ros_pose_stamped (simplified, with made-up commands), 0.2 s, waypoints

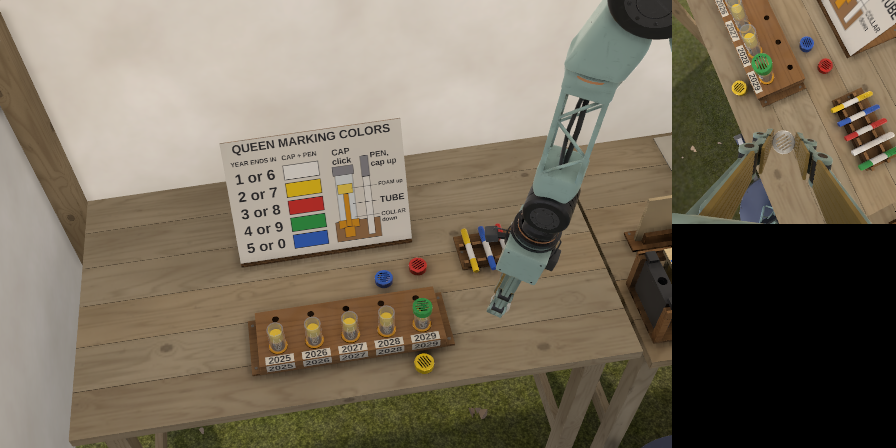R 535 -322 131, 14 -9 -99, -54 -84 0, 41. Base. Camera 935 572 1540, -5 -64 -77, -99 15 -6
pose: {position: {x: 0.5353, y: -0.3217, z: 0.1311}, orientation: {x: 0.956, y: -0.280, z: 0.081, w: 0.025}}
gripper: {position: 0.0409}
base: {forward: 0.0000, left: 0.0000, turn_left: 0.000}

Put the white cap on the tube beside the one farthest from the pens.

pose: {position: {x: 0.5921, y: -0.3261, z: 0.1461}, orientation: {x: 0.950, y: -0.299, z: 0.083, w: 0.026}}
gripper: {position: 0.0196}
base: {forward: 0.0004, left: 0.0000, turn_left: 0.000}
